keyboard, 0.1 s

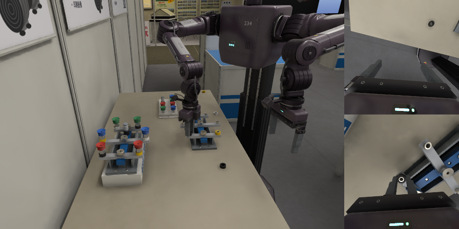R 68 535 921, 0 100 0, 58 0 82, 24. L 357 419 663, 0 100 0, -20 0 98, 110. Base. Camera 609, -1 44 90, 100 2 0

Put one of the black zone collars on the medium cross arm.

R> z12
